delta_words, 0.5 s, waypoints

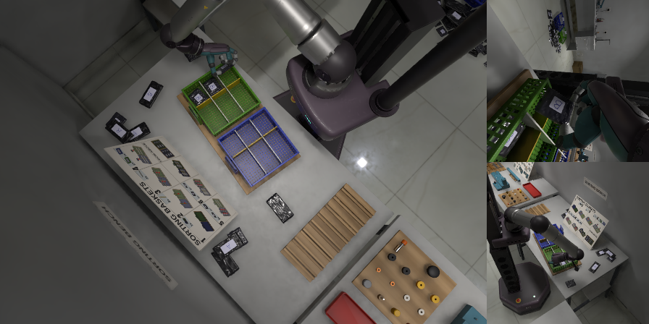R -56 1104 525, 42 70 -58, 81 0 59, 30, tips 16 16 108, 16 77 108, 7 45 63, -11 43 56, -22 42 51. Base. Camera 1972, 0 99 16, 100 0 0

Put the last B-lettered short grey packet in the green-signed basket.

R right 1 down 42 near 1 cw 1 close 15t500509498i501491497m500500500r501500500l500500500 B500500500
